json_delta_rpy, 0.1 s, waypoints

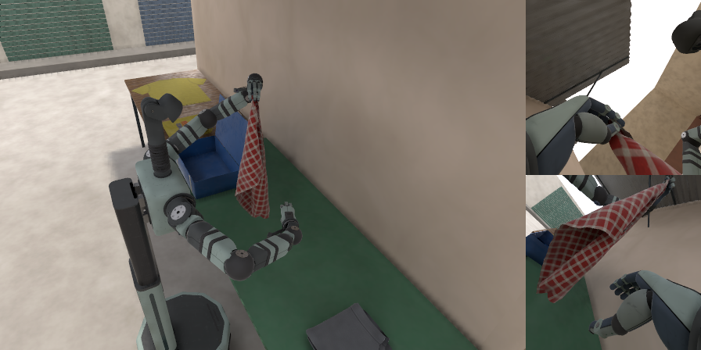R 482 -216 323, 24 58 -78, 33 70 63, 59, tips 13 4 105, 18 75 106, 3 75 105, -11 76 102. L 449 22 763, -37 -80 -48, 20 43 -88, 0, tips 13 -44 101, 20 -44 104, 3 -48 105, -11 -42 102. Base. Camera -94 -1123 1330, 37 71 -59, 89 -45 2

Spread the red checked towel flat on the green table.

{"right": {"position": {"x": 4.5, "y": 3.6, "z": 13.7}, "rotation": {"roll": -0.2, "pitch": 2.5, "yaw": 1.3}, "thumb": {"thumb_x": 0.0, "thumb_y": 1.0, "thumb_z": 0.0}, "index": {"index_x": 0.0, "index_y": -0.1, "index_z": 0.0}, "middle": {"middle_x": 0.0, "middle_y": -0.1, "middle_z": 0.0}, "ring": {"ring_x": 0.0, "ring_y": 0.1, "ring_z": 0.0}}, "left": {"position": {"x": 0.3, "y": 0.1, "z": 0.0}, "rotation": {"roll": 0.6, "pitch": -0.3, "yaw": 0.0}, "thumb": {"thumb_x": 3.7, "thumb_y": -17.2, "thumb_z": -10.1}, "index": {"index_x": -3.4, "index_y": 12.0, "index_z": -6.1}, "middle": {"middle_x": 1.4, "middle_y": 7.9, "middle_z": -4.1}, "ring": {"ring_x": 0.0, "ring_y": 0.1, "ring_z": 0.0}}, "base": {"forward": 0.0, "left": 0.4, "turn_left": 0.0}}
